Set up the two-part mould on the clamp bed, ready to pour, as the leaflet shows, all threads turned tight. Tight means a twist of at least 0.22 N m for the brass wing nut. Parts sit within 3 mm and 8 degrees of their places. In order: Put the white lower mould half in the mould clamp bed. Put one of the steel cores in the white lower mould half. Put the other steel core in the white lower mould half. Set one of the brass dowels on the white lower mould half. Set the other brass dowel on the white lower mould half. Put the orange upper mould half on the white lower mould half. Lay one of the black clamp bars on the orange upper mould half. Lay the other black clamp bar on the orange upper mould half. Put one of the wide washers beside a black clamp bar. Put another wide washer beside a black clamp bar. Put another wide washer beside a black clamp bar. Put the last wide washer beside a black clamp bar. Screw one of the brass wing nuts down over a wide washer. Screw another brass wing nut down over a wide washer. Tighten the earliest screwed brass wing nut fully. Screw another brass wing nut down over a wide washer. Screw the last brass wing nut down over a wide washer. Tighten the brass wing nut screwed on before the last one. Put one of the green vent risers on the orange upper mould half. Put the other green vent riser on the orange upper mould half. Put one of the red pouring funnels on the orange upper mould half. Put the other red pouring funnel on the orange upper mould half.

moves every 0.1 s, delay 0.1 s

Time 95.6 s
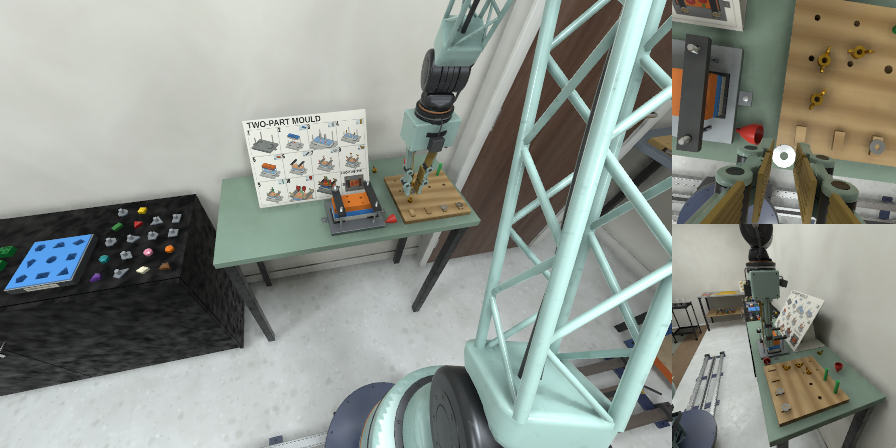C549 R558644410502600501598498520023e555463342

R448498488
R447500488
R447500488
R447501488
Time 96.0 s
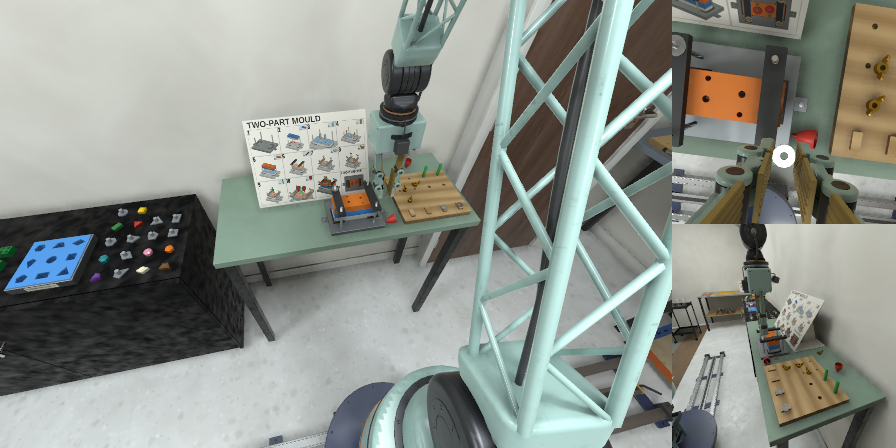C549 R536643405502600501598498520023e543461338

R447503488
R448504488
R452505488
R463508491
